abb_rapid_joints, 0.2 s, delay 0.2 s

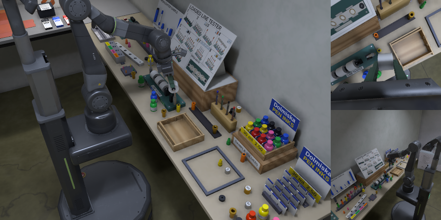R joints 2 4 111 -7 52 25, 396 -98 209, 21 -10 -97, -40 -92 1, 37. Torso joints 404. Base. Camera -170 -1174 1088, 33 68 -65, 89 -45 -1
MoveAbsJ [2.0,4.4,110.8,-7.0,52.4,25.3], vmax, fine, tool0;
g_MoveTo 37.3;
Set_torso [404.3];
Set_base [0.0,0.0,0.0];

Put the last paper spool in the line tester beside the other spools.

MoveAbsJ [-11.6,3.9,107.4,-6.0,55.2,22.7], vmax, fine, tool0;
g_MoveTo 34.7;
Set_base [0.0,0.1,0.0];
